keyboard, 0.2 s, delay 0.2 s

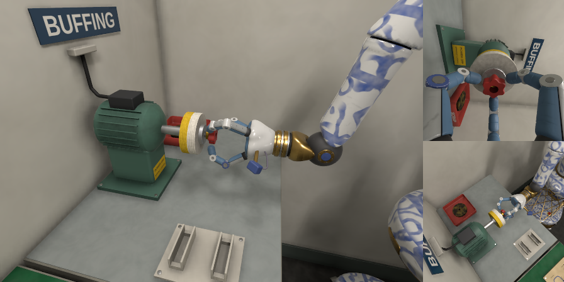R -5 268 481, -97 0 24, 10 -92 38, 47, tips 0 -32 132, 27 16 133, -27 16 132. Base. Camera 427, 0 51 86, 100 0 0

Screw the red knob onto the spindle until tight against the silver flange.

> i23 l6
